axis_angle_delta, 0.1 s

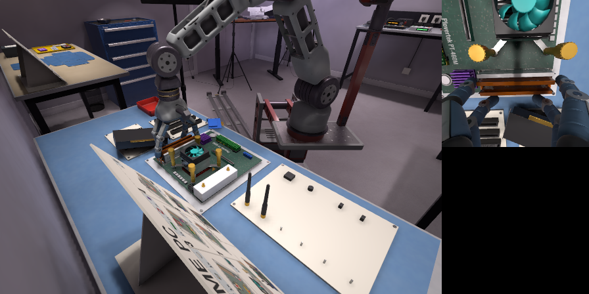R 585 -518 45, 2 0 -100, 70 -72 1, 126, tips 18 -72 145, 18 76 146, -18 38 148, -18 -38 148. Base. Camera 1159 -365 439, -81 -1 -59, -1 100 -1

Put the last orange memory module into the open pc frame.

position: 0.0 0.0 0.0; gripper: 12.6; thumb: 0.0 0.0 0.2; index: 0.0 -0.2 0.0; middle: 0.0 1.9 -0.1; ring: 0.0 -2.0 -0.1
base: 0.0 0.0 0.0
